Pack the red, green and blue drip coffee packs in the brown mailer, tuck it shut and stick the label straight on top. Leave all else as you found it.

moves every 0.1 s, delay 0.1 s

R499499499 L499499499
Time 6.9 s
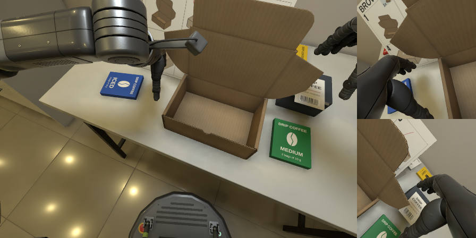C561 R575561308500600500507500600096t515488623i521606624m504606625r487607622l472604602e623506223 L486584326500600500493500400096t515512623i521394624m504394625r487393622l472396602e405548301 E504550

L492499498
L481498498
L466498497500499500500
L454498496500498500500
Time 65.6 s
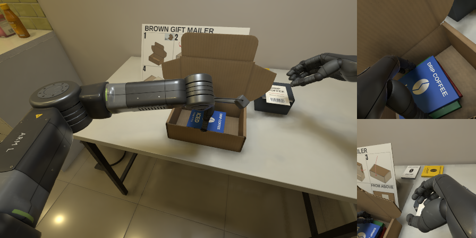C547 R581572353426564521528500596030t515524624i521570626m504569626r488570622l472572609e613582251 L519609351501600502471502404096t515515621i521394624m504390623r487390620l472394601e432561317 E516536

L499493499m499498500
L499483498e501489501
L498469496l500499499
L495459495500500499500
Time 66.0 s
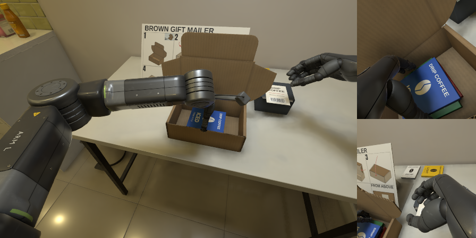C547 R581572353426564521528500596030t515524624i521570626m504569626r488570622l472572609e613582251 L519605350501600502471502404096t515515621i521394624m503389623r487390620l472391599e432559317 E516536

L485459493498500496500t500495502i500507501m500507502r500507502l500507505
L469466493497500491500t500490503i500512501m501513502r500512502l500510506
L454475494495500486500t500489503i500511501m501513502r500512501l500510505e440500483
L444481497495500483500i501506499m500511501r500511500l500506503e429505474
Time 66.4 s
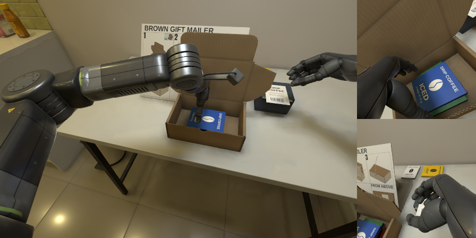C547 R581572353426564521528500596030t515524624i521570626m504569626r488570622l472572609e612582251 L509590348511599499472502404089t515507624i520407626m504400625r488400622l472402606e418553314 E516536

L440485501494500481500i501507499m500511500r500511500l500507503e428508466
L440487506494500481500t500495500i500510500m500511500r500512500l500509503
L442487512494500481500t500490500i500511500m500511500r500512500
L444487517494500482500t500489500i500511500m500512500r500512500l500510501
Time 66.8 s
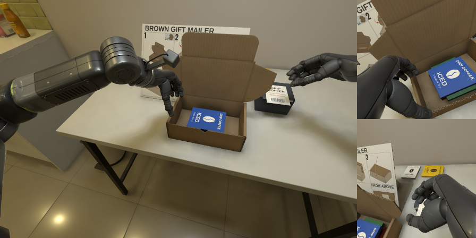C547 R581572353426564521528500596030t515524624i521570626m504569626r488570622l472572609e613582251 L488584350536593491472501404070t515500625i521417626m504413626r488414622l472412609e392557300 E516536

L448487524494500481500t500489500i500511500m500512500r500512500l500512500
L452487531494500481500t500489500i500511500m500512500r500512500l500511500
L461487540494500481500t500490500i500506500m500506500r500505500l500509500
L473486546495500482500t500490500i500504500m500506500r500505500l500504500
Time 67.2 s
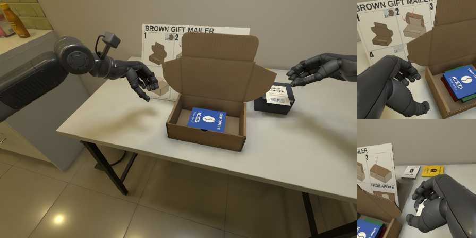C547 R581572353427564521528500596030t515524624i521570626m504569626r488570622l472572609e613582251 L470579362557580484472500404043t515486625i521429626m504427626r488428622l472425610e382559291 E516536

L487485550495500484500t500490500r500502500l500503500e519505519
L500486548496500487500t500497499i500504499m500503499
L508487541497500491500t500499500i500501500
L509491531498500494500t500499500m500501500
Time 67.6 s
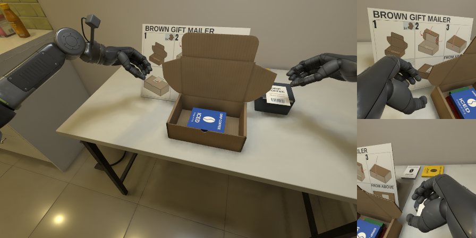C547 R581573353427564521528500596030t515524624i521570626m504569626r488570622l472572609e613582251 L469574380571567479472500404033t515479624i521432625m504430625r488430622l472428610e392561299 E516536

L507494518500500496500t501491499i500503500m500502500
L503496508t500498500i500499500m500500501
L501498501t500499500
Lm500499500
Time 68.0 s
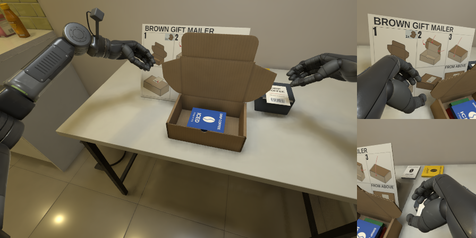C547 R581572353426564521528500596030t515524624i521570626m504569626r488570622l472572609e613582251 L470572385573564478471500404028t515475624i521432625m504431625r488430622l472428610e396562303 E516536

hold
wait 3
L501498498
hold
hold
